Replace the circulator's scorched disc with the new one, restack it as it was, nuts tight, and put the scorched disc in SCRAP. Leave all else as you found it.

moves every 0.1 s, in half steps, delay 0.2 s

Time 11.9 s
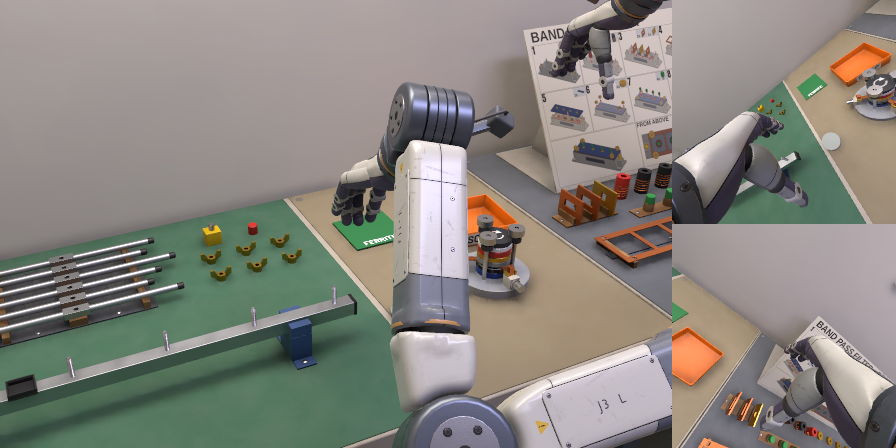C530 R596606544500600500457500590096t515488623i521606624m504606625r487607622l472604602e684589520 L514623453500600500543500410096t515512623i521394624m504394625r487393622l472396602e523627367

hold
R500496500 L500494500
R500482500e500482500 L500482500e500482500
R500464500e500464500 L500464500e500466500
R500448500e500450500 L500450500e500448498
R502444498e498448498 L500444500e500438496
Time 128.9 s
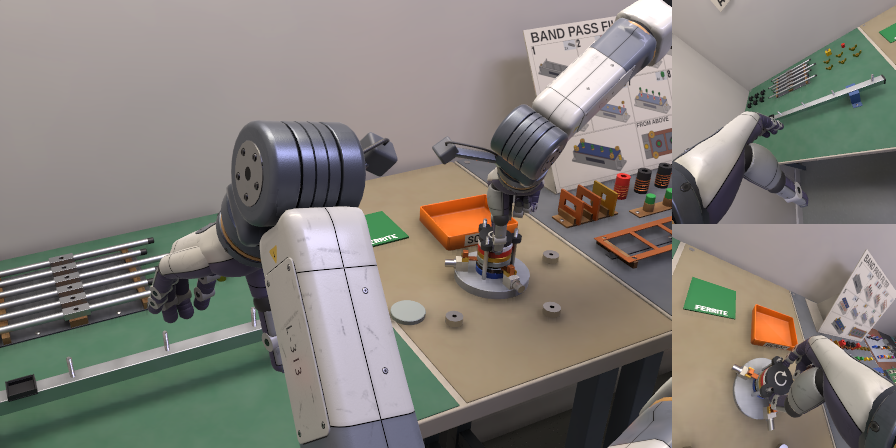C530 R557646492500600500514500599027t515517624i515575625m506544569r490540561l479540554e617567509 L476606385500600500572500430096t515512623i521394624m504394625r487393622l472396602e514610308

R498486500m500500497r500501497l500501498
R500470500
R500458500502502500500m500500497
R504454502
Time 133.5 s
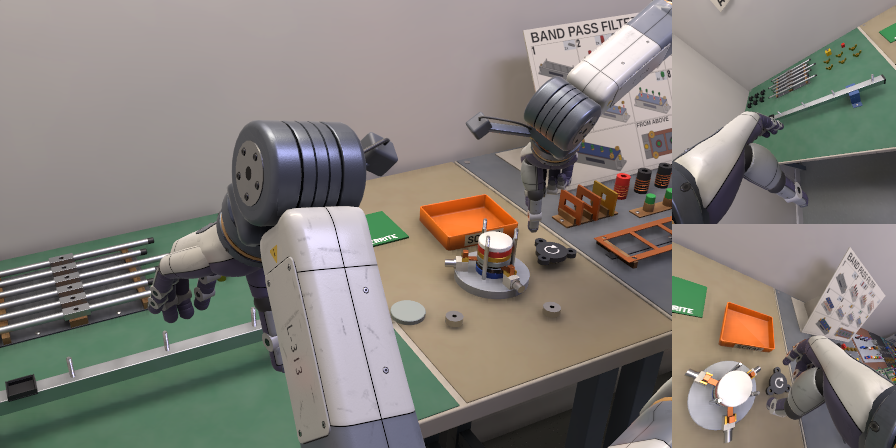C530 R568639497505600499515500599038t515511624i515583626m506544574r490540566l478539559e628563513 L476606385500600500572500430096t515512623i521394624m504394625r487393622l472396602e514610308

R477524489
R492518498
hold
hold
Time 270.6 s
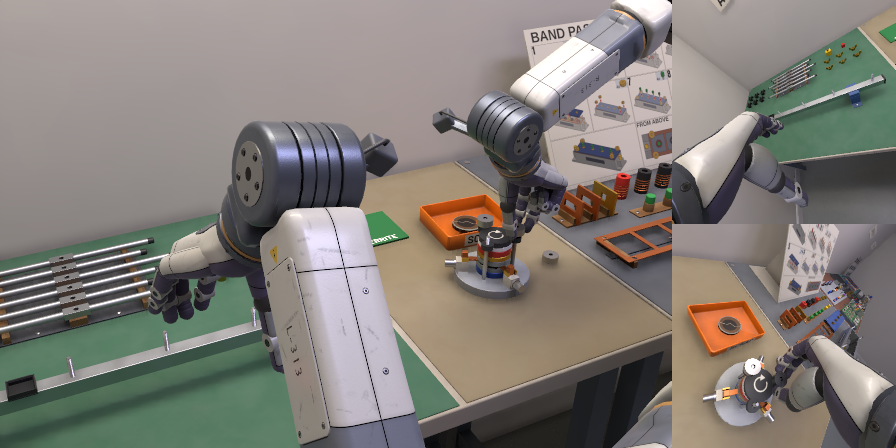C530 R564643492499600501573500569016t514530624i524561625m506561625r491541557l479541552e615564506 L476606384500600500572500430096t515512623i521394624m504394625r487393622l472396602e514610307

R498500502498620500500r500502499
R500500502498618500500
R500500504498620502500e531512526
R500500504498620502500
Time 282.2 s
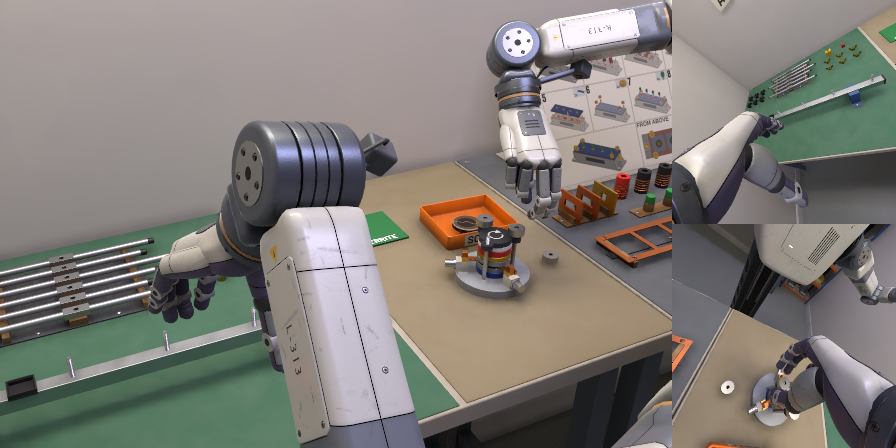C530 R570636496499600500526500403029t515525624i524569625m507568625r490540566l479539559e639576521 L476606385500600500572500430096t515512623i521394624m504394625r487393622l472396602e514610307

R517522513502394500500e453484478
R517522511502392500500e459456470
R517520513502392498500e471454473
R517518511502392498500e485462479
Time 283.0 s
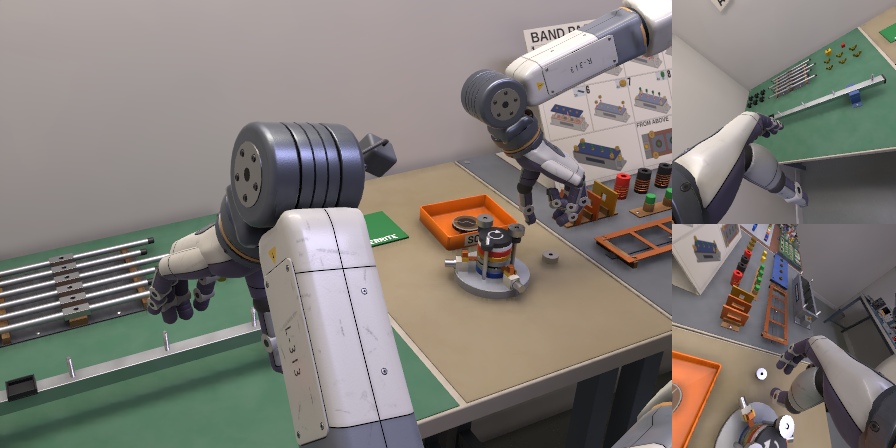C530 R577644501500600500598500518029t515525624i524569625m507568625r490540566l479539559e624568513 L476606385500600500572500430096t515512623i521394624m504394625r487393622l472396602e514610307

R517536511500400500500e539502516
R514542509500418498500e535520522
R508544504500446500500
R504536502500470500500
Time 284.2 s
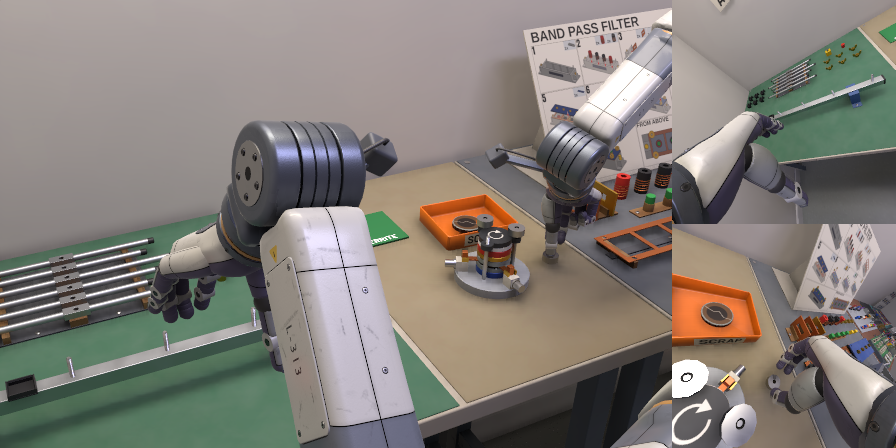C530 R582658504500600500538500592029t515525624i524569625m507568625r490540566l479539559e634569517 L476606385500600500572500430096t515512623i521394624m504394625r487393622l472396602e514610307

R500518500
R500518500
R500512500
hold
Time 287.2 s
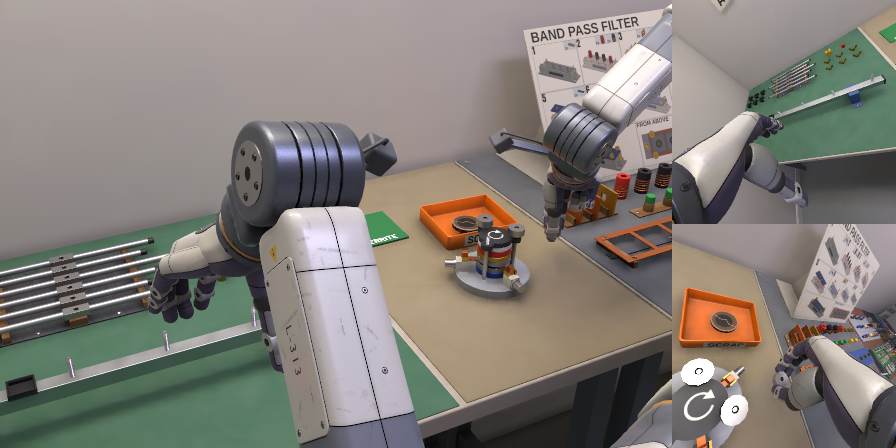C530 R580648503499600500526500597017t515530624i523562625m506562625r490541557l478542551e637565516 L476606385500600500572500430096t515512623i521394624m504394625r487393622l472396602e514610307

R448458467500396500500e550488504
R447460469500396500500e554500509
R449460469500396500500e552508511
R449462469498396500500e545514512
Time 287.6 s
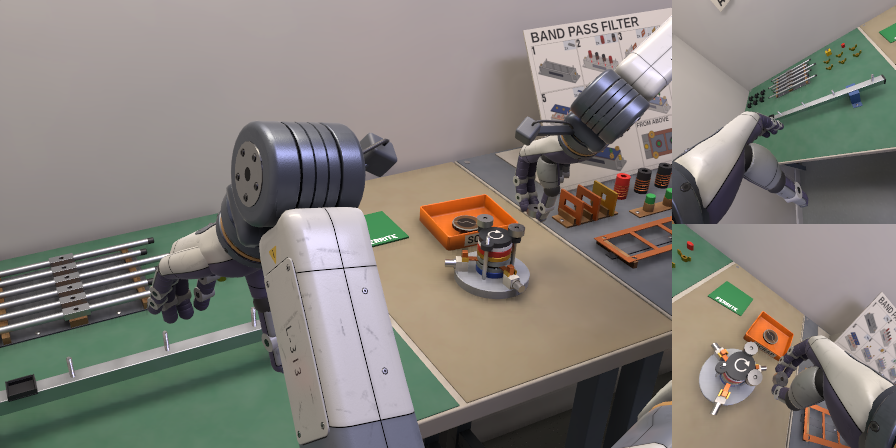C530 R570637496500600500460500592016t515530624i523561625m506562625r490543556l478542551e645559516 L476606385500600500572500430096t515512623i521394624m504394625r487393622l472396602e514610307

R447464469498398502500e529516511
R449474469498404502500
R457508476498420502500
R467542482498438502500
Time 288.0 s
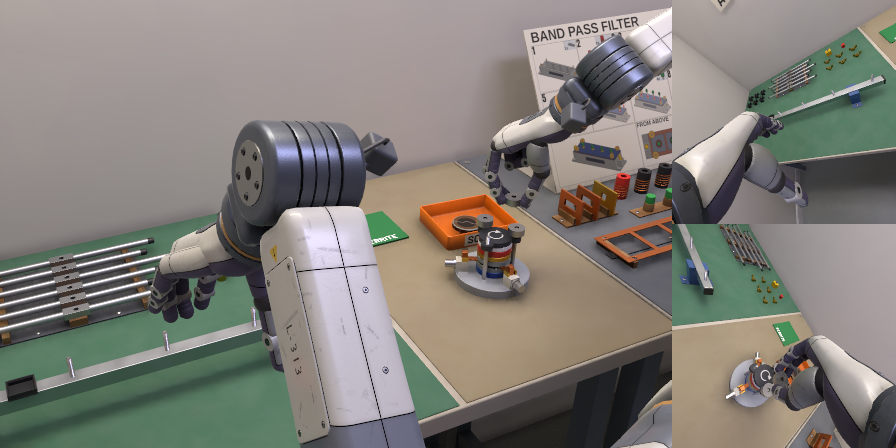C530 R560629490501600501410501543016t515530624i523561625m506562625r490543556l478542551e653561518 L476606385500600500572500430096t515512623i521394624m504394625r487393622l472396602e514610307

R482560491498464500500
R494552496
R500532500
hold
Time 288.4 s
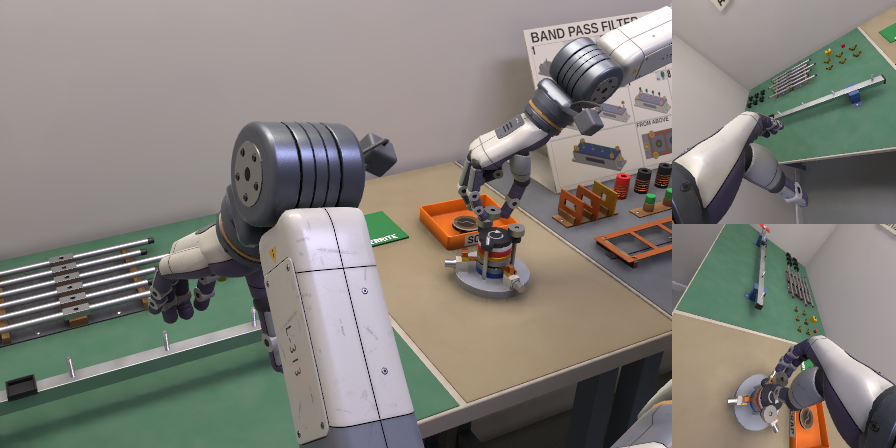C530 R553633486500600501400500501016t515530624i523561625m506562625r490543556l478542551e651568520 L476606385500600500572500430096t515512623i521394624m504394625r487393622l472396602e514610307

Rt500514496i500495499
R500500500
hold
R500502498500500502500
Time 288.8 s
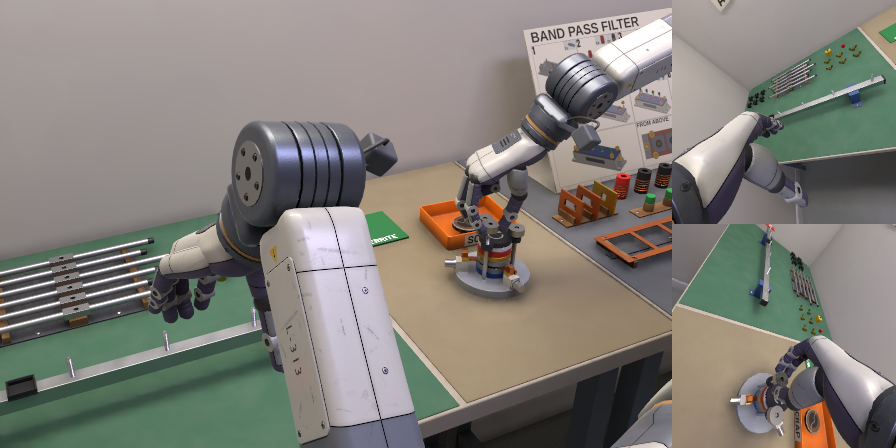C530 R553638486500600500400500499016t515530624i524561625m506562625r490543556l478542551e650570521 L476606385500600500572500430096t515512623i521394624m504394625r487393622l472396602e514610307

R500504498
R500506498
R500508500
R498510500
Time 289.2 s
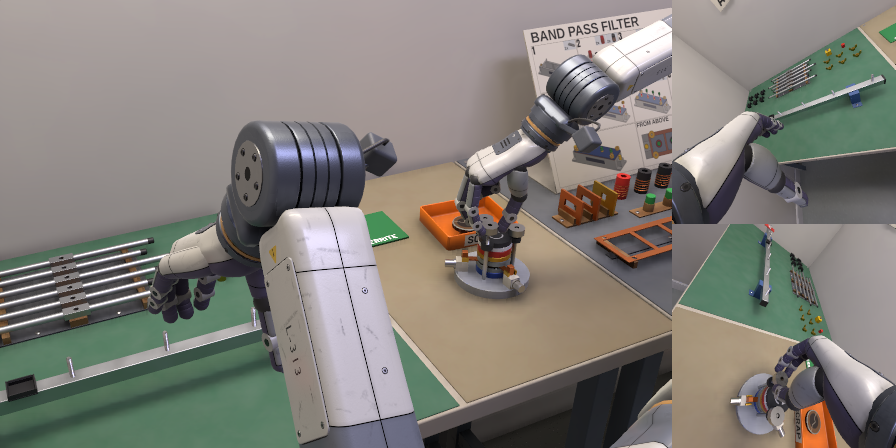C530 R553639486500600500400500499016t515531624i524562625m506562625r490543556l478542551e650570521 L476606385500600500572500430096t515512623i521394624m504394625r487393622l472396602e514610307

R500510500
R500510500
R500512500
R500510500e496498498
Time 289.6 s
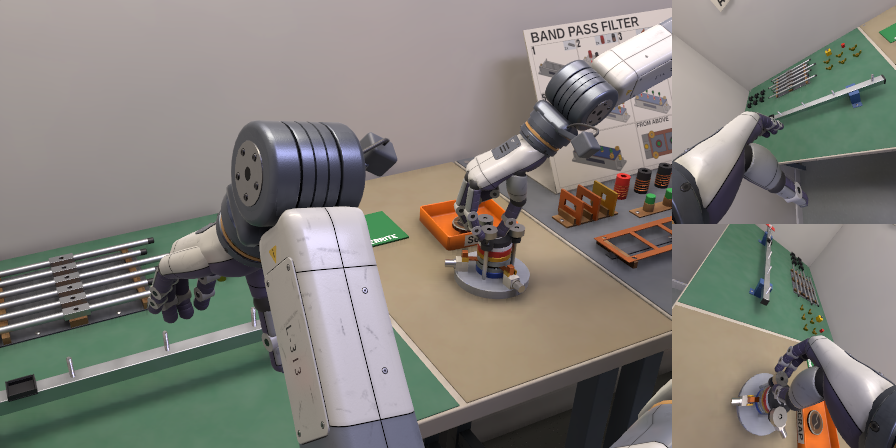C530 R552641486500600500400500499016t515531624i524562625m506562625r490543556l478542551e650571521 L476606385500600500572500430096t515512623i521394624m504394625r487393622l472396602e514610307

hold
hold
hold
R500502498500528500500t501511497m500494498
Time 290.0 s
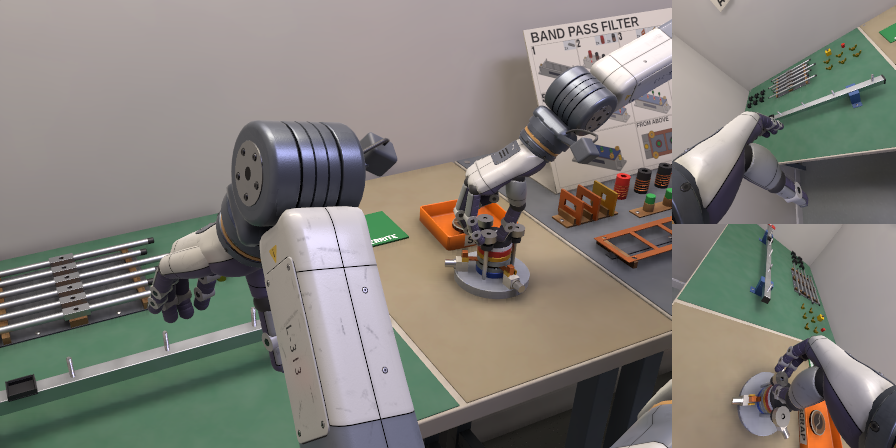C530 R552642486500600500400500499016t515531624i524561625m506562625r490543556l478542551e649571521 L476606385500600500572500430096t515512623i521394624m504394625r487393622l472396602e514610307

R500502498500558500500t501509498i499497499m500495498
R498502498500586500500i499496499e450498492
R498502500500604500500t502511497m500493497
R498502500500612500500t502512496i499495498m500492497
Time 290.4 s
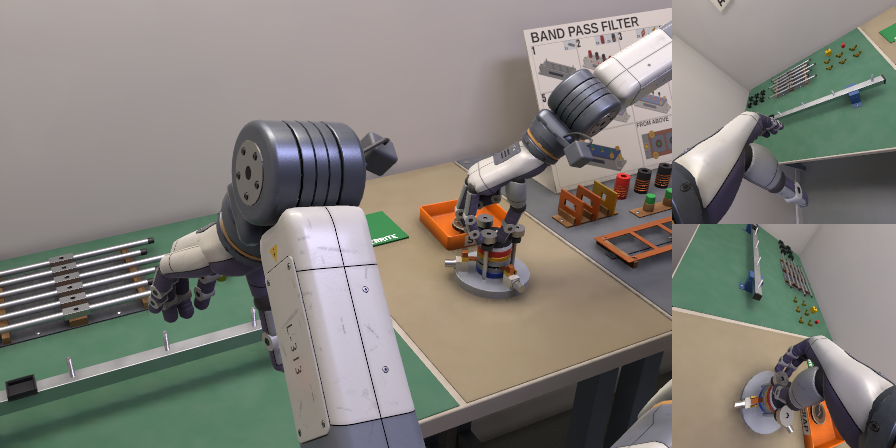C530 R553642486500600500401500517016t514531624i524561625m505563625r490543556l478542551e647570521 L476606385500600500572500430096t515512623i521394624m504394625r487393622l472396602e514610307

R498502500500614500500t503513496
R498500500502614498500i498495498e394484451
R498500500502616498500
R498500500502616498500
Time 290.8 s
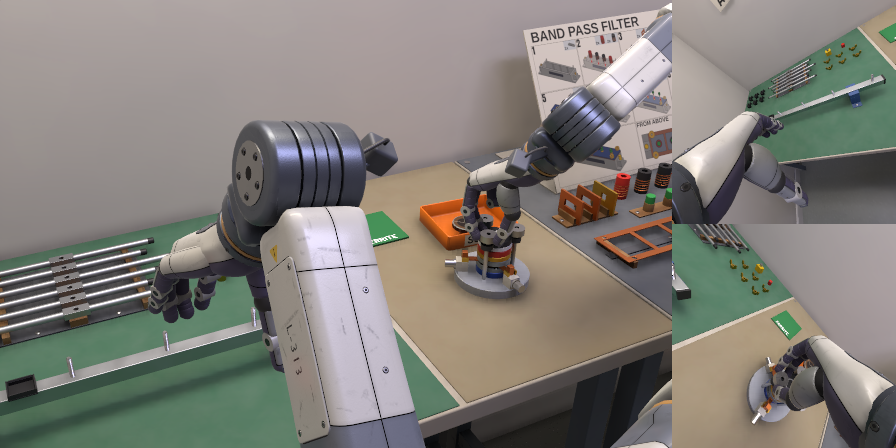C530 R552643486499600499438500579016t514531624i524561625m505562625r490543556l478542551e631569516 L476606385500600500572500430096t515512623i521394624m504394625r487393622l472396602e514610307

R500500500500614500500
R500502502500614500500e434510457
R500502500500616498500e440490449
R500500500500614498500e452494458
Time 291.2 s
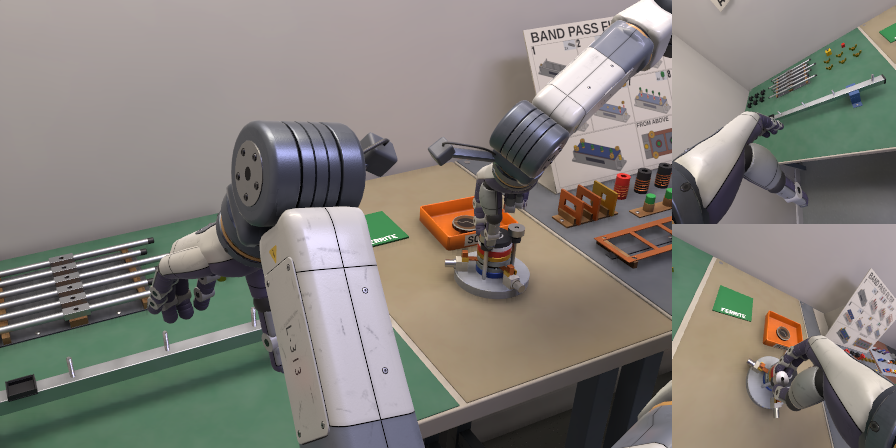C530 R552643486499600500512500599016t514531624i523561625m505562625r490543556l478542551e613570507 L476606385500600500572500430096t515512623i521394624m504394625r487393622l472396602e514610307

R500500500500614500500
R500500502498614500500
R500500502498614500500
R500500502500612500500e498526508
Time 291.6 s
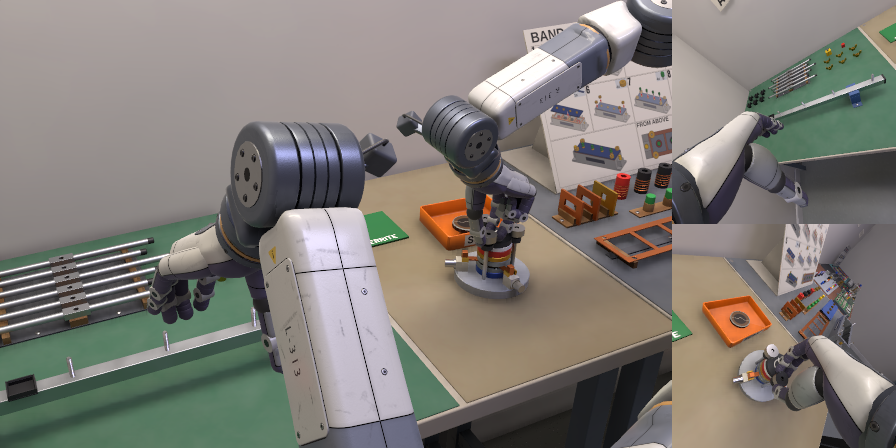C530 R552643486500600501580500560016t515531624i523562625m505562625r490543556l478542551e603570500 L476606384500600500572500430096t515512623i521394624m504394625r487393622l472396602e514610307

R500500500500612500500
R502500500500612500500
R502500500500614500500
R502502500500612500500
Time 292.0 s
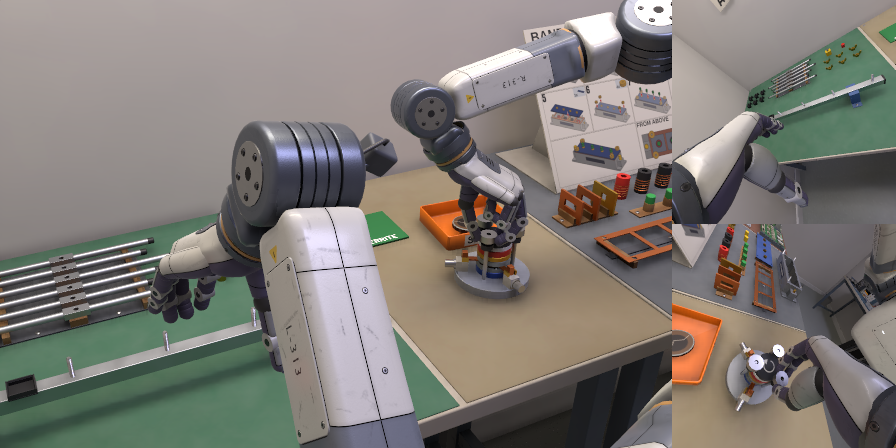C530 R552643486500600500599500486016t515531624i523562625m505562625r490543556l478542551e602576501 L476606385500600500572500430096t515512623i521394624m504394625r487393622l472396602e514610307

R502502500500612500500
R502500500500612500500
R502500500500614500500
R502500500500614502500
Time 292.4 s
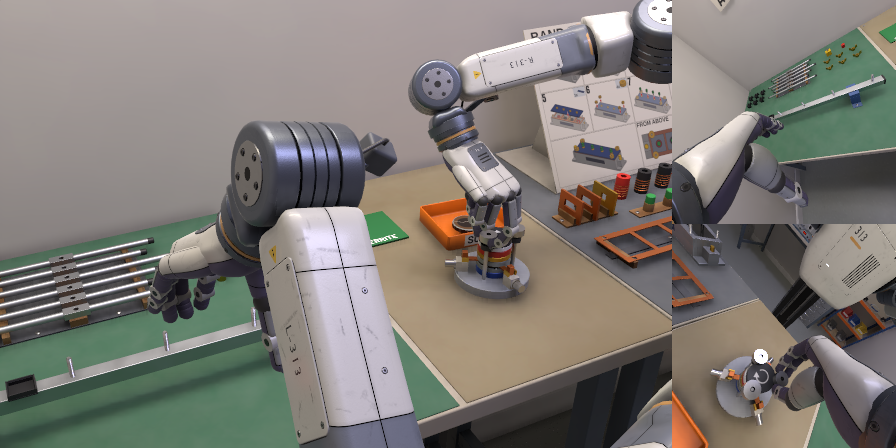C530 R552643486500600500560500420016t515531624i523562625m505562625r490543556l478542551e612578509 L476606385500600500572500430096t515512623i521394624m504394625r487393622l472396602e514610307

R502500500500614502500
R502500498500612502500
R502502498500610500500t500513496e580444506
R500500498500596502500
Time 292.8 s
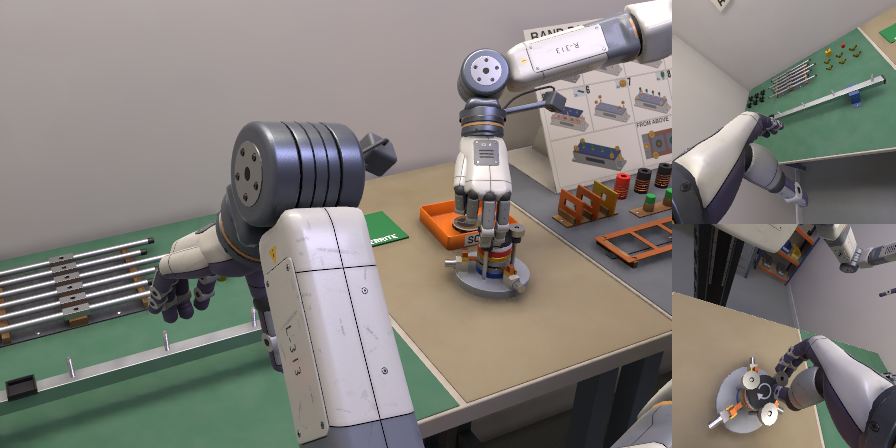C530 R552643486500600500484500401016t515531624i523562625m505562625r490543556l478542551e630575518 L476606385500600500572500430096t515512623i521394624m504394625r487393622l472396602e514610307

R500500498500576502500
R500500500500546502500
R500500500
hold
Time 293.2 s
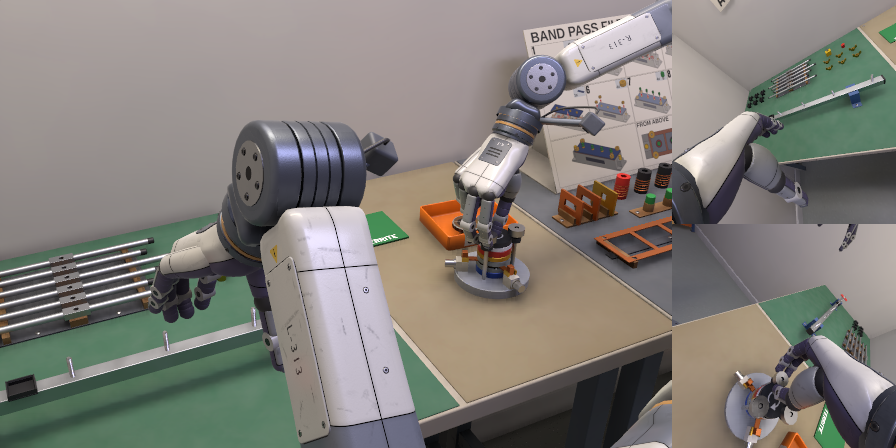C530 R553643486500600499426499433016t514531624i523562625m505562625r490543556l478542551e643563517 L476606385500600500572500430096t515512623i521394624m504394625r487393622l472396602e514610307

hold
R500498500502488500500t501507498i500497499m500496498
R500498500502474500500t500499500i500499500m500499500
R500496500500450498500t500498500i500502500m500502500
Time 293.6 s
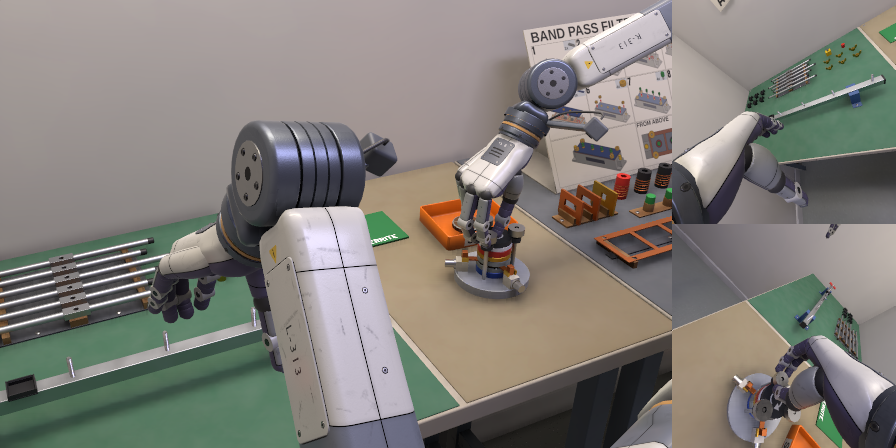C530 R553643486499600499421499439016t514531624i523562625m505562625r490543556l478542551e643561516 L476606385500600500572500430096t515512623i521394624m504394625r487393622l472396602e514610307

R500496500500428498500t499496500i500504500m500504500
R500498500500404500500i500504500m500504500
R498500500500388500500i500503500
R498500500500382500500t500499500i500502500m500503500r500499502l500499501
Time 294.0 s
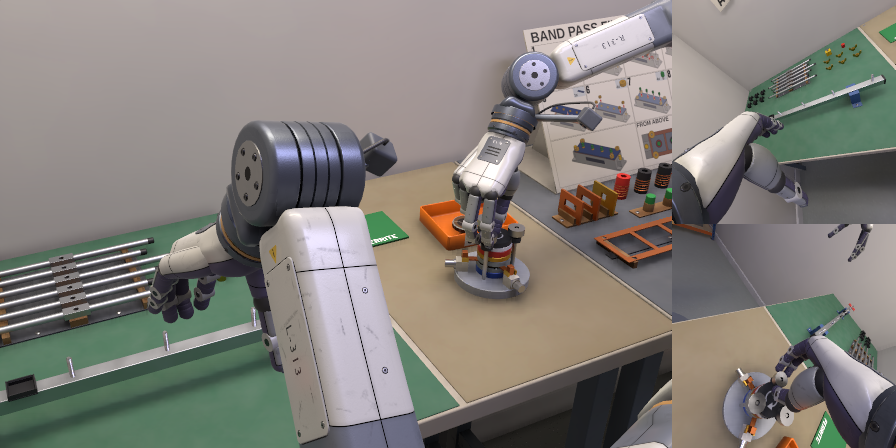C530 R553642486500600500444500417021t514528624i524563625m505564625r490543556l478542551e640569519 L476606385500600500572500430096t515512623i521394624m504394625r487393622l472396602e514610307

R498500500500380498500t501499500i500502500m501502500r500498506l501498505e398524461
R500500498500382498500r500499504l500498503
R500500498500380498500r500497505l501498505
R500502500502380500500r500498504l500500503
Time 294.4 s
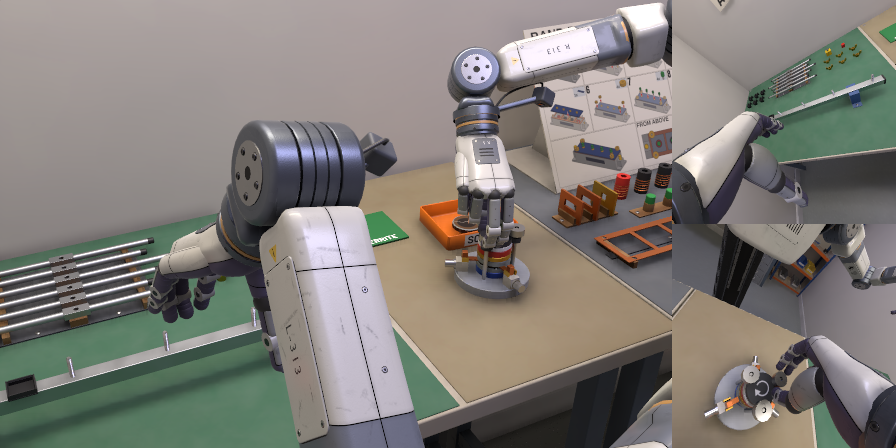C530 R552642486499600500520500402026t514526624i524567625m505568625r490542558l478541552e622578515 L476606385500600500572500430096t515512623i521394624m504394625r487393622l472396602e514610307

R498502500502380500500l500500503
R498500500502382500500r500500502l500500502e448484453
R500500498502380498500r500500502e462464454
R500498500504378500500e478452463
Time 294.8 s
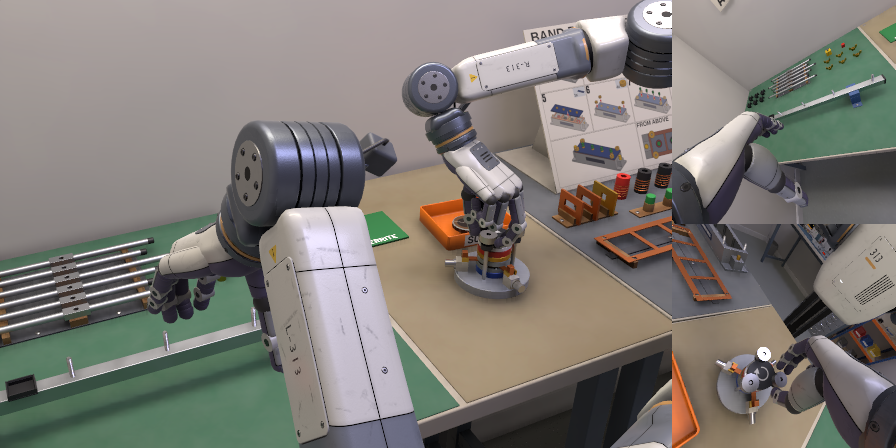C530 R552642486499600499586500448028t515525624i524568625m506568625r490539564l478540557e607579506 L476606385500600500572500430096t515512623i521394624m504394625r487393622l472396602e514610307

R500498500502380500500i500501500r500501501l501500501
R500500500502380500500r500501501e508460490
R500502500500382500500
R500500502500380500500
